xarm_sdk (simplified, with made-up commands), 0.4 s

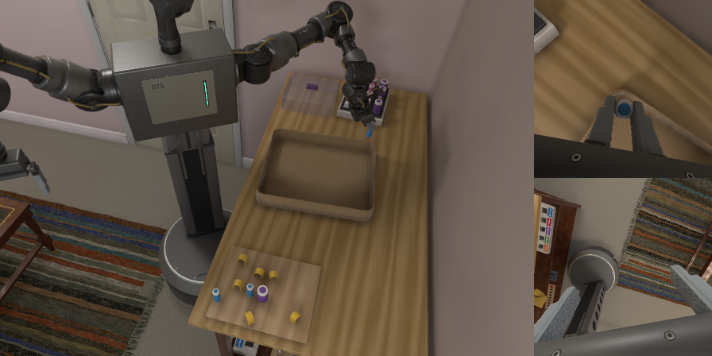R 431 -424 472, 0 0 -100, 0 -100 0, 110. L 150 717 164, 6 49 -87, 99 -11 0, 20. Base. Camera 1153 -27 1194, -63 19 -75, 29 96 1
right.set_servo_cartesian([431.1, -424.2, 471.8, 179.8, 0.0, 0.1])
right.set_gripper_position(850)
left.set_servo_cartesian([150.1, 716.6, 164.3, 179.9, -29.8, 83.6])
left.set_gripper_position(152)
base.move(0.0, 0.0, 0.0)

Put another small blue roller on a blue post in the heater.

right.set_servo_cartesian([430.9, -424.8, 471.8, 179.8, 0.0, 0.1])
left.set_servo_cartesian([51.2, 762.7, 164.8, 179.9, -30.2, 95.8])
left.set_gripper_position(106)
base.move(0.1, -0.2, 0.0)
